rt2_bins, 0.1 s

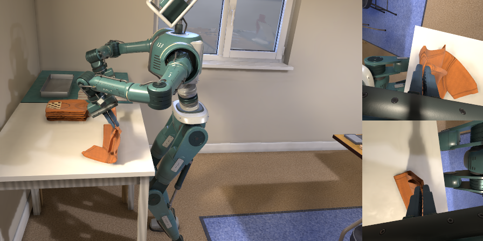R 345 -38 958, -40 -1 -92, -92 -3 40, 4. L 324 353 962, -50 -1 -87, 87 1 -50, 4. Base. Camera 320 1622 1526, -19 -90 -39, -98 17 8

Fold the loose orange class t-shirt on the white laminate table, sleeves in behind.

0 132 128 127 128 128 128 242 132 128 126 128 128 128 241 128 128 128
